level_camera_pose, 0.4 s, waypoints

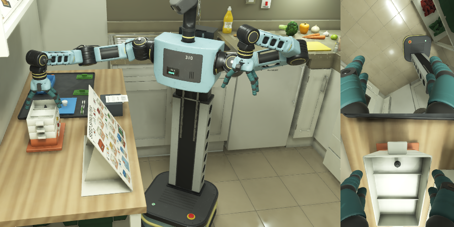R -541 769 1410, -1 100 1, 98 1 17, 112, tips 19 -69 129, 19 69 129, -19 69 129, -19 -69 130. L 314 602 1319, 0 100 0, -89 0 45, 112, tips 19 66 131, 19 -66 131, -19 -66 131, -19 66 131. Base. Camera 927, 2 49 87, 100 -4 0
R365692603499600501598501517112t500500500i500500500m500500500r500500500 L578651580500600500411500545112t500500500i500500500m500500500r500500500 B500500500

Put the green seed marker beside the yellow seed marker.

R365682613500600501600501490105t500512502i500490502m500490502r500514501 B500500501
